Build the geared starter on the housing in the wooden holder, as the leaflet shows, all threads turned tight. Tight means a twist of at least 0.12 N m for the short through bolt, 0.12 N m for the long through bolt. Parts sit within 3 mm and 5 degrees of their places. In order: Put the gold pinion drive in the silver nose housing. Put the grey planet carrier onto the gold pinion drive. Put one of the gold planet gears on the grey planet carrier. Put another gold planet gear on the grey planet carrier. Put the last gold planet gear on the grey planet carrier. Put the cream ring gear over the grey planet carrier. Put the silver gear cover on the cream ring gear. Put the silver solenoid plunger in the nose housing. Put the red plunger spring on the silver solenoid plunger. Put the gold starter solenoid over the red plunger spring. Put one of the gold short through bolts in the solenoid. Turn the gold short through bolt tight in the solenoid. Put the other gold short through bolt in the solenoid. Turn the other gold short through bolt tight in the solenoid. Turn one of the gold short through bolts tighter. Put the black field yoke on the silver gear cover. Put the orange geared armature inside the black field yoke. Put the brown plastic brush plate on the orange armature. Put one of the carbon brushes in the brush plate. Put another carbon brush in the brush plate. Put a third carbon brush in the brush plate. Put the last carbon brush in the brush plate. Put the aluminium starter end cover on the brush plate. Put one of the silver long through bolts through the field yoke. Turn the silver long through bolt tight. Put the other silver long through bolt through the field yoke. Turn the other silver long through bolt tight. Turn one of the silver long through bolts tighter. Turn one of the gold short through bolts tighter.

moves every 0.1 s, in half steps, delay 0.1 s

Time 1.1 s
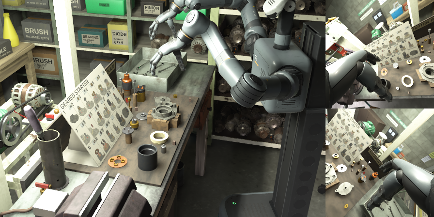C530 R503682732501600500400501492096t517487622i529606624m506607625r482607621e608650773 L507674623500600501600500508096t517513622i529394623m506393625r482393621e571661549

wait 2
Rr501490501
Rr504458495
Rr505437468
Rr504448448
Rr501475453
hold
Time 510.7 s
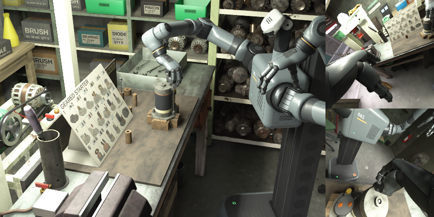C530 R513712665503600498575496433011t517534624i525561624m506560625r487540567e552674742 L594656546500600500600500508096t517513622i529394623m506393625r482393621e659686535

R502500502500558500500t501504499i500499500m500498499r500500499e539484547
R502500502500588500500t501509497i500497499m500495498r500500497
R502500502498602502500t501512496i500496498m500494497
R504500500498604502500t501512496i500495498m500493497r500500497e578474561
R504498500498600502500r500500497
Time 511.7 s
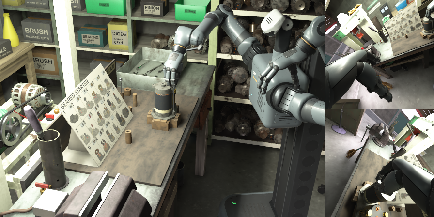C530 R514712665498600498441497419007t517536623i525560624m506559625r487540560e578664762 L594656546500600500600500508096t517513622i529394623m506393625r482393621e659686535

R500498496500596500500
R498498496498600500500
R497500494498604502500r500501498e457454430
R498498496500606502500
R496500496500606500500e456452398
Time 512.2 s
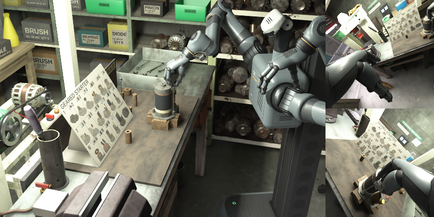C530 R514712664496600500400496496007t517536623i525559624m506559625r487541558e572655752 L594655546500600500600500508096t517513622i529394623m506393625r482393621e659686535

R496500496500606500500e467452389
R496500498500606500500
R496500498500606498500e476474394
R496500498500600498500e494470392
R498500498500576498500e513466406
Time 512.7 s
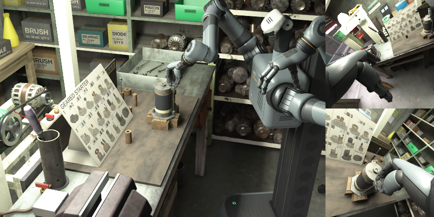C530 R513712664497600504441495580007t516536623i525559624m506559625r487542556e563645724 L594656546500600500600500508096t517513622i529394623m506393625r482393621e659686535

R498500500500552498500e520472432
R498500500500526498500
R500500500500508500500t502509497i500498499r500501500
Rt502507498i500499500m500495498
hold
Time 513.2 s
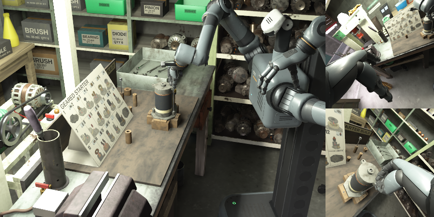C530 R513712664499600505478495597007t516536623i525558624m506559625r487542556e566639710 L594656546500600500600500508096t517513622i529394623m506393625r482393621e659686535

Rt501505499m500496499
Rt500502500i500499500m500499500
Rt499500500i500500499m500501500
Rt500499500i500501500
Rt500498500i500502500m500502500
Rt500497500i500503500m500502500
Rt500497500i500504500m500504500
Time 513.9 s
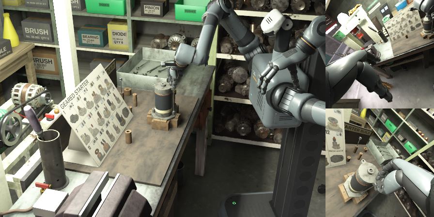C530 R513712664499600505478495597012t516533624i525561624m506561625r486543556e566639710 L594656546500600500600500508096t517513622i529394623m506393625r482393621e659686535

Rt500497500i500502500r500499501
Ri500501500m500502499r500499505
Rt500498500i500501500r500497507
Rr500498507
Rr500499505
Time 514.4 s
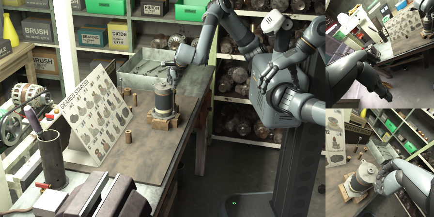C530 R513712664499600505478495597018t516530624i525564624m506564624r487541562e566639710 L594656546500600500600500508096t517513622i529394623m506393625r482393621e659686535

R500500500500498500500r500500503
R500500500500488500500r500500502
R500498500500470500500
R502498502500438500500
R504498502500410500500e526496580
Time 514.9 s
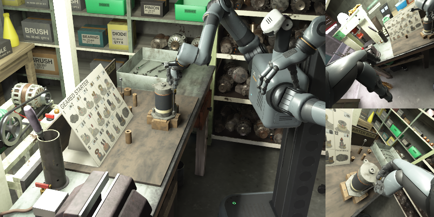C530 R513712664499600505463495593019t516529624i525564624m506565624r487540566e566639712 L594656546500600500600500508096t517513622i529394623m506393625r482393621e659686535

R504500502500396500500
R504500504500396500500e528518608
R502500504500396500500
R502500504500394500500e533546613
R502500504498394500500
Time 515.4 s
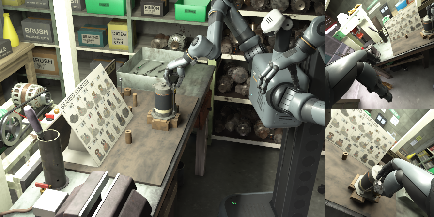C530 R514712664496600502401496513019t516529624i525564624m506565624r487540566e575645743 L594656546500600500600500508096t517513622i529394623m506393625r482393621e659686535

R500500504498396498500
R499500506500402500500e528548568
R499500506500408500500
R498500504498412498500
R496500502498414498500
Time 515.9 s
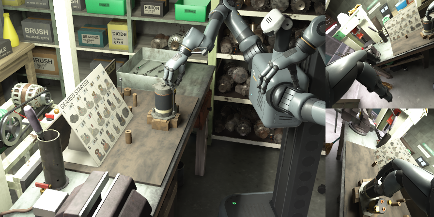C530 R515712665497600498428497431019t516529624i525564624m506565624r487540566e581657760 L594656546500600500600500508096t517513622i529394623m506393625r482393621e659685535

R494500503500414500500e471540509
R496500502500410500500e448558503
R496500504500404498500e435558488
R496500502500400498500
R498500500502396500500
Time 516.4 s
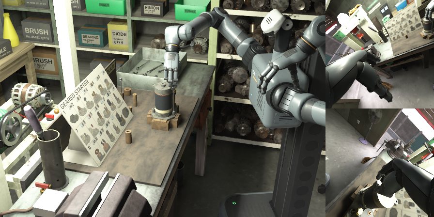C530 R514712665500600496495496400019t516529624i525564624m506565624r487540566e571667760 L594656546500600500600500508096t517513622i529394623m506393625r482393621e659686535

R498500498502394500500
R498502498502398498500e427522427
R498502500502422498500
R500502502502448498500
R500502502502474500500
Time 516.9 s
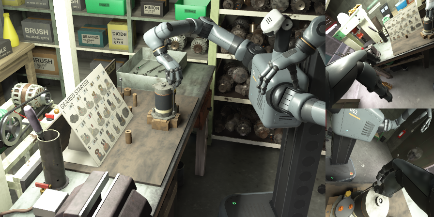C530 R513712665503600497573495431019t516529624i525564624m506565624r487540566e552674743 L594656546500600500600500508096t517513622i529394623m506393625r482393621e659686535

hold
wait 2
Rt501501500i500501500
Rt501505500i500497500m500496500
hold
Rt500505500m500496500
